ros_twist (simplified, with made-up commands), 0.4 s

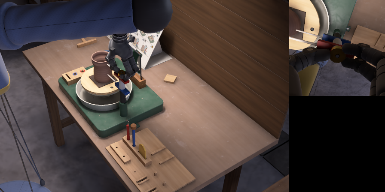R 602 -220 1041, 0 0 -100, 26 -97 0, 20, tips 0 -23 158, 15 19 159, -15 20 160. Base. Camera -58 -1430 2106, 41 64 -65, 84 -54 0

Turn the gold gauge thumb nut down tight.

twist: {linear: {x: 0.000, y: -0.001, z: 0.000}, angular: {x: 0.00, y: 0.01, z: -1.83}}
gripper: {position: 0.005}
thumb: {thumb_x: 0.000, thumb_y: -0.004, thumb_z: 0.003}
index: {index_x: 0.000, index_y: 0.001, index_z: 0.003}
middle: {middle_x: 0.000, middle_y: 0.004, middle_z: 0.003}
cmd_vel: {linear: {x: 0.000, y: 0.000}, angular: {z: 0.000}}
